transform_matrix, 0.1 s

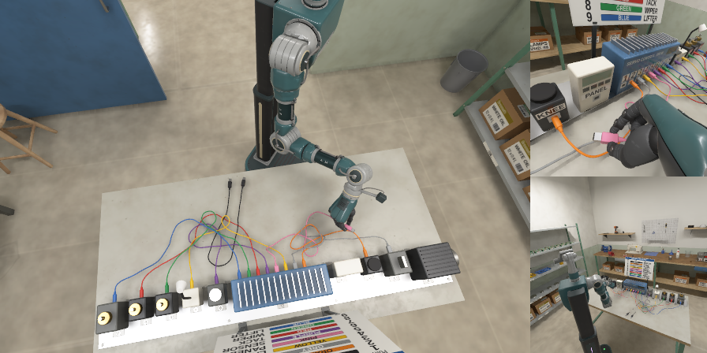R 480 -414 98, 39 -12 -91, -31 -95 -1, 4, tips 15 32 125, 21 56 126, 6 45 63, -10 43 56, -22 41 51. Base. Camera 330 -775 1142, -19 34 -92, 86 51 1
matrix: 0.867 -0.309 0.391 0.480 -0.285 -0.951 -0.120 -0.414 0.409 -0.007 -0.912 0.098; gripper: 0.004; thumb: 0.015 0.032 0.125; index: 0.021 0.056 0.126; middle: 0.006 0.045 0.063; ring: -0.010 0.043 0.056; little: -0.022 0.041 0.051
base: 0.000 0.000 0.000

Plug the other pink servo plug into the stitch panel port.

matrix: 0.777 -0.523 0.351 0.472 -0.480 -0.853 -0.207 -0.437 0.408 -0.008 -0.913 0.083; gripper: 0.000; thumb: 0.019 0.046 0.121; index: 0.018 0.041 0.120; ring: -0.011 0.042 0.056; little: -0.021 0.041 0.051
